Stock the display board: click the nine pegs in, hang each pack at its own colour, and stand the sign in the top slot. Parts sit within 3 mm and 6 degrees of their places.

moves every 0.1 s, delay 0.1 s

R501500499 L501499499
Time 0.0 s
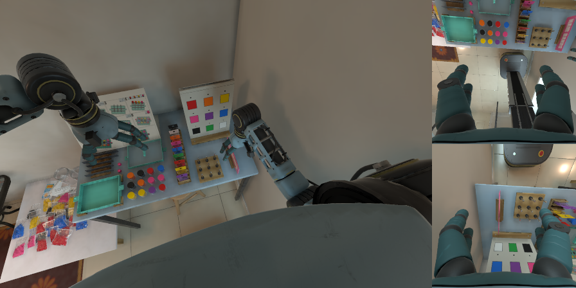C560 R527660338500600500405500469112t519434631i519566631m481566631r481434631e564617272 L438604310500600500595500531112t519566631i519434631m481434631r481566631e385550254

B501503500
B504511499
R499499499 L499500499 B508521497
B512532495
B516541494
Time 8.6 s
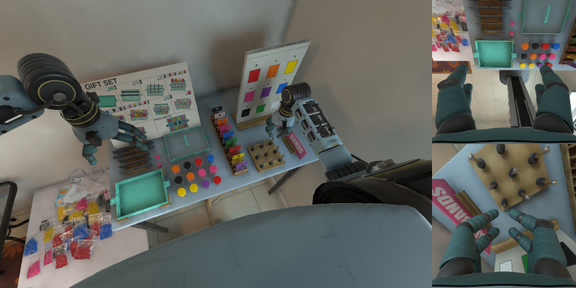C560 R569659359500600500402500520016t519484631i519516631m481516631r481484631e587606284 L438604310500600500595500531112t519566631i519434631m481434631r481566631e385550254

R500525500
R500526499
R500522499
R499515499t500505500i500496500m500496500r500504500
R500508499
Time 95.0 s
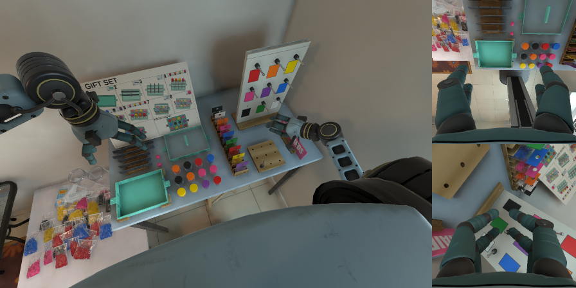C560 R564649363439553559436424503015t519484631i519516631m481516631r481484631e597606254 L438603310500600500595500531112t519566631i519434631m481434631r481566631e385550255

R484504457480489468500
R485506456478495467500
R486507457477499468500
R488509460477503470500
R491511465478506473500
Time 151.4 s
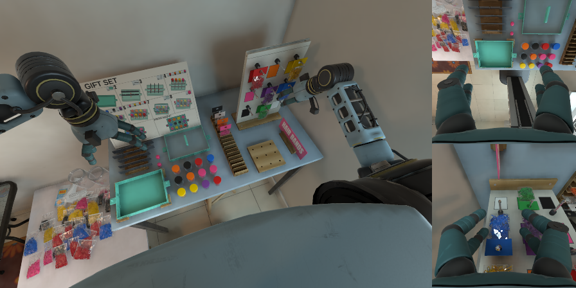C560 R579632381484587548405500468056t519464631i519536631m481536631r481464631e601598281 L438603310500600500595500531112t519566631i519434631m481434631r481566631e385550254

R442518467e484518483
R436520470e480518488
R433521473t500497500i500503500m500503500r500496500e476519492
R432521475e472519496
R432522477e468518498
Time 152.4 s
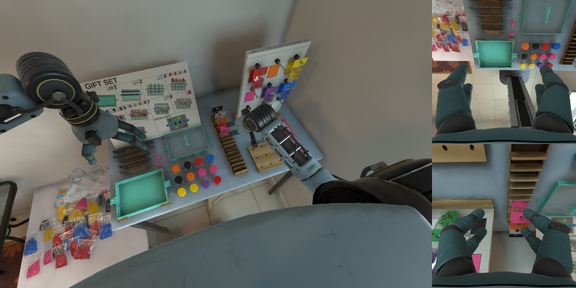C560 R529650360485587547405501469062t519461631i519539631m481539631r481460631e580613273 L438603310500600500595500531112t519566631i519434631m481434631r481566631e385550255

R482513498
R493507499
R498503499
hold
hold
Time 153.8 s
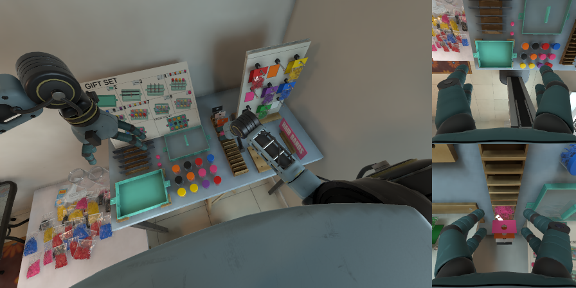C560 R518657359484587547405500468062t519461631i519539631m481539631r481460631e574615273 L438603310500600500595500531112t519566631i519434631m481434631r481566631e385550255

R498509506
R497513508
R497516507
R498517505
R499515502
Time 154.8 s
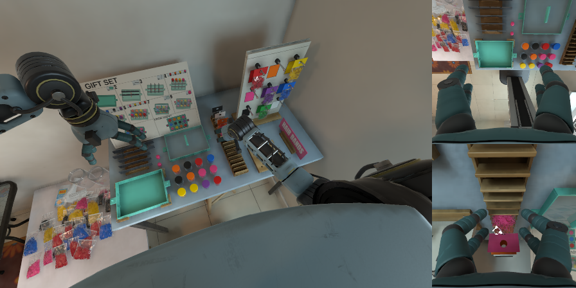C560 R517667363484587547405500468054t519465631i519535631m481535631r481464631e571615275 L438603310500600500595500531112t519566631i519434631m481434631r481566631e385550255

Rt500517496i500474494m500474493r500527494
R501499499t500506499i500491499m500491498r500509499
R501496499t500496501i500506501m500501500r500500501
R501492499r500499500
R501484500
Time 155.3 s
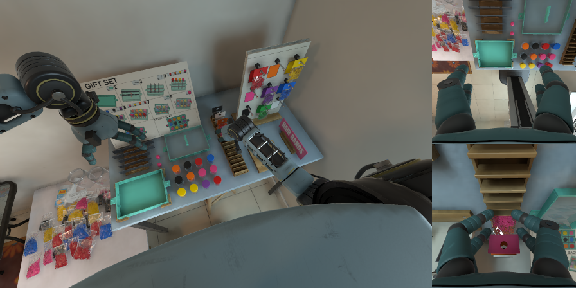C560 R517667363484587547405500468026t519477629i519519629m481530631r481469631e571615275 L438603310500600500595500531112t519566631i519434631m481434631r481566631e385550255

R501476500
R505466499
R512459497r500502500
R526454496m500499500e519495499
R540453496e526493497
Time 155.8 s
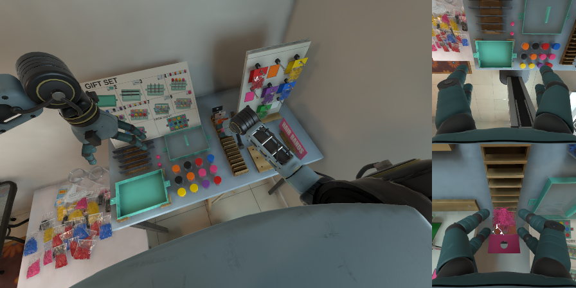C560 R518657363484587547405500468045t519469631i519531631m481532631r481468631e574614276 L438603310500600500595500531112t519566631i519434631m481434631r481566631e385550254

R552453500m500498500r500502500e532489497
R558456503e534486499
R554462509r500502500e529486504
R545469514
R531479515m500497500r500503500
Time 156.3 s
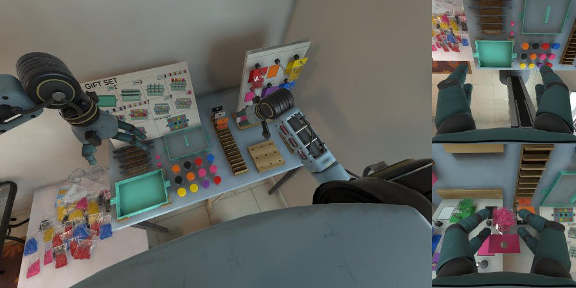C560 R539636363484587547405500468046t519469631i519531631m481532631r481468631e587610275 L438603310500600500595500531112t519566631i519434631m481434631r481566631e385550255

R518488513
R508494508
hold
hold
Rr500503499
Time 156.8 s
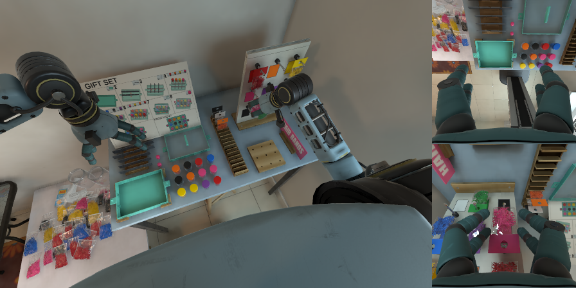C560 R547630368484587547405500468046t519469631i519531631m481532631r481468631e591607278 L438603310500600500595500531112t519566631i519434631m481434631r481566631e385550254

Rm500497500
hold
Rm500496499
R499500498
Rr500503500
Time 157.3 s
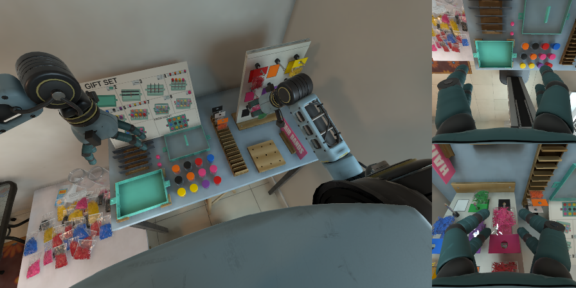C560 R547630368484587547405500468046t519469631i519531631m481532632r481469631e591607278 L438603310500600500595500531112t519566631i519434631m481434631r481566631e385550255

hold
Rr500504500
hold
hold
R499499501
R498499504
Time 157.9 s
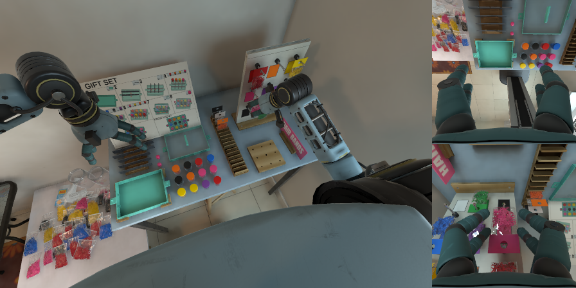C560 R547631368484587547405500468046t519469631i519531631m481531631r481468631e591607278 L438603310500600500595500531112t519566631i519434631m481434631r481566631e385550255

R497499508
R496499511m500496500
R495499514r500505499
R494499515
R494500514
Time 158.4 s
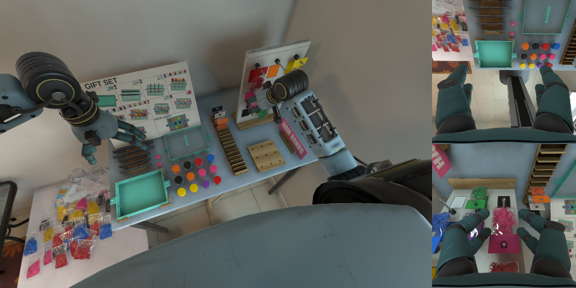C560 R546631373484587547405500468046t519469631i519531631m481531631r481469631e589607282 L438603310500600500595500531112t519566631i519434631m481434631r481566631e385550255

R495500512
R497501508
Rt500494500i500505500m500501500r500498500
Rm500502500r500497500
Rm500503499r500497500
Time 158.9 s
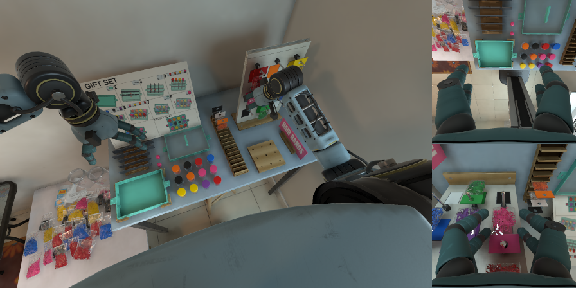C560 R544631377484587547405500468051t519466631i519533631m481532631r481468631e586606286 L438603310500600500595500531112t519566631i519434631m481434631r481566631e385550254

R500500499m500503499r500497500
Rm500503500r500497500
Ri500501500
hold
Rr500499500
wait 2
R502499494
R503500489
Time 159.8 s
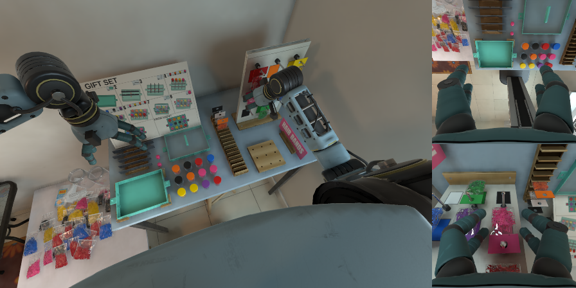C560 R544631377484587547405500468056t519464631i519536631m481536631r481464631e586606286 L438603310500600500595500531112t519566631i519434631m481434631r481566631e385550254

R500503480
R494509473t500497500i500503500m500503500r500496500
R479519471e493511479
R463529474i500503500r500497500
R449538483
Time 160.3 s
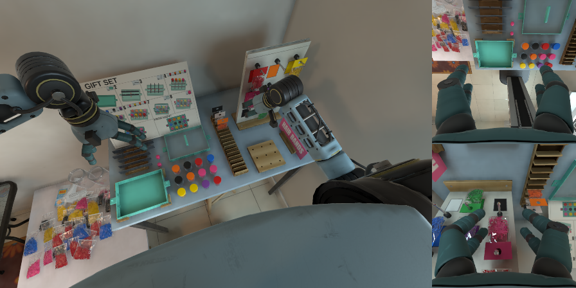C560 R542635369484587547405500468060t519461631i519538631m481538631r481462631e588608279 L438603310500600500595500531112t519566631i519434631m481434631r481566631e385550255

R442543493
R446543501
R454539506
R469529507
R482519506
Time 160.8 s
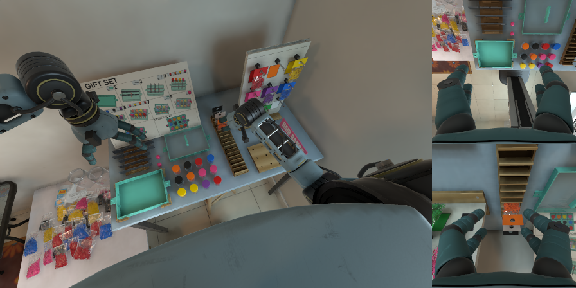C560 R520653366485587547405500469062t519461631i519539631m481539631r481461631e574613279 L438603310500600500595500531112t519566631i519434631m481434631r481566631e385550255

R493510503
hold
hold
hold
R500499499
hold
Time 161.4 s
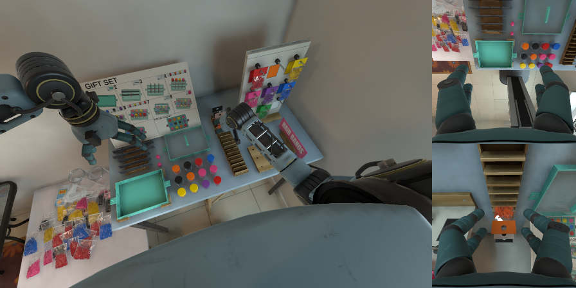C560 R515658368484587547405500468062t519461631i519539631m481539631r481461631e570614281 L438603310500600500595500531112t519566631i519434631m481434631r481566631e385550254

R500501501
R499504504
R498510507
R497517509
R497520509
R498518505
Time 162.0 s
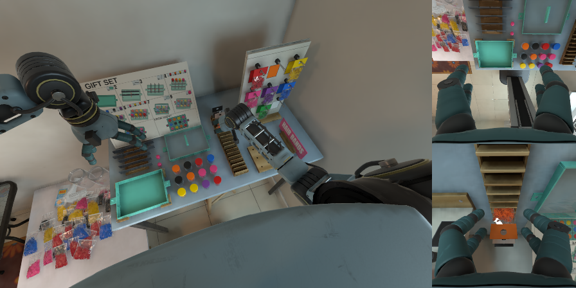C560 R514661370484587547405500468062t519461631i519539631m481539631r481461631e568613283 L438603310500600500595500531112t519566631i519434631m481434631r481566631e385550255

R500513501t500505500i500495500m500495500r500505500
R501507500
R501504499t500505500i500495500m500495500r500505500
Rt500505500i500495500m500495500r500505500
Rt500505499i500492499m500492499r500508499
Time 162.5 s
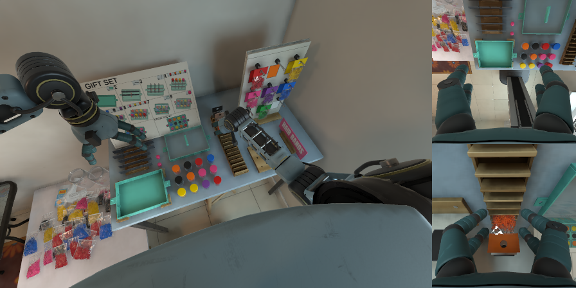C560 R514667372484587547405500468052t519466631i519535631m481534631r481465631e567613283 L438603310500600500595500531112t519566631i519434631m481434631r481566631e385550254

Rt500518496i500473493m500473493r500527493
R501497499t500506499i500492499m500491499r500509499
R501494499t500496501i500506501m500501500r500500501
R501489500i500513503r500499501
R500482500e498500501
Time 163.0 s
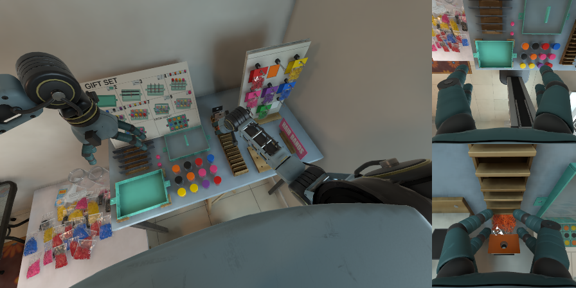C560 R514666372484587547405500468036t519473630i519525630m481531631r481468631e567613283 L438603310500600500595500531112t519566631i519434631m481434631r481566631e385550254

R502472498r500501500
R505464494m500499500
R513458489
R522454483r500502499
R534451479
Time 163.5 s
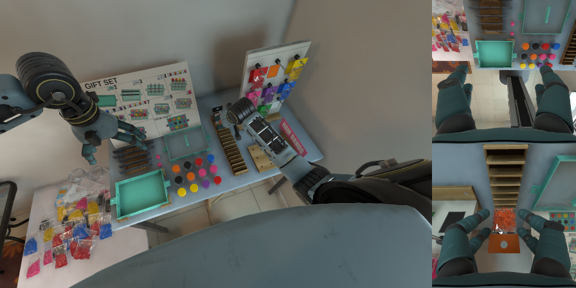C560 R516652370484587547405500468045t519470631i519531631m481532631r481468632e570613282 L438603310500600500595500531112t519566631i519434631m481434631r481566631e385550254

R544449478m500498500r500502499e534495487
R551449481r500502500e535492488
R555450485e534489491
R557450492e532486496
R558450499m500497500r500503500e529485502
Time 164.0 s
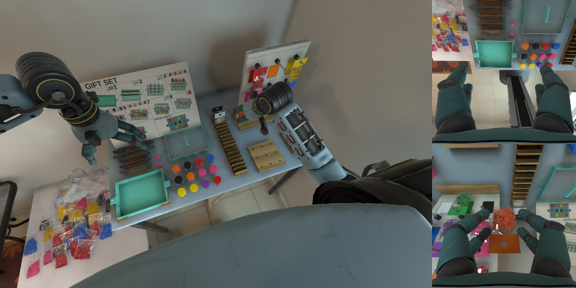C560 R536630362484586548405500468045t519470631i519531631m481532631r481468631e584611277 L438603310500600500595500531112t519566631i519434631m481434631r481566631e385550255

R557451507e524484509
R555453515e520483517
R549458522e515482523
R540464526m500497500e510481526
R528473525e506484524
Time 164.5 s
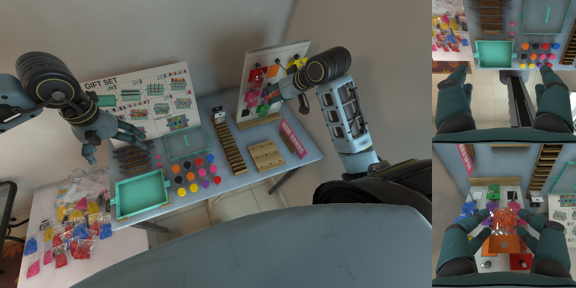C560 R560610367484587547405500468045t519470631i519531631m481532631r481468631e594603281 L438603310500600500595500531112t519566631i519434631m481434631r481566631e385550255

R517483520
R508491512m500496499r500503499
hold
hold
hold
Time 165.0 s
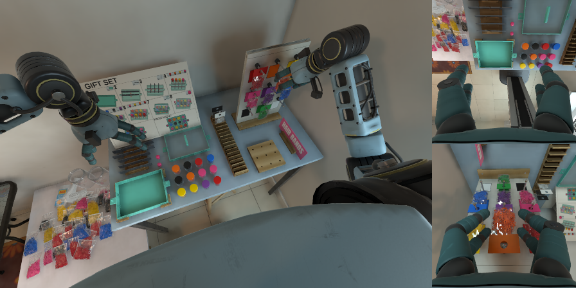C560 R566604374484587547405500468045t519470631i519531631m481531631r481468631e596599288 L438603310500600500595500531112t519566631i519434631m481434631r481566631e385550254

R499499501r500504500
R498500504
R497499508
R495499511
R494499513
R494499515r500505500
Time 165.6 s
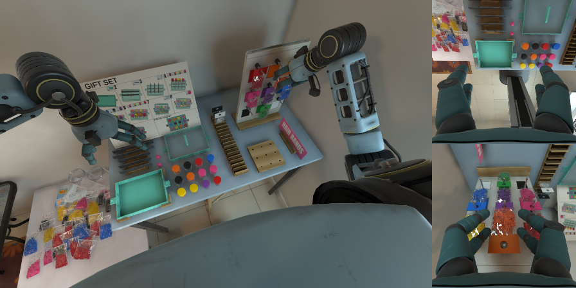C560 R565604377484587547405500468045t519470631i519531631m481531631r481468631e595598290 L438603310500600500595500531112t519566631i519434631m481434631r481566631e385550254

R495500514
R495501512r500505499
R497501507
R498501503t500494500i500506500m500502500r500499499
Rm500503500r500497499
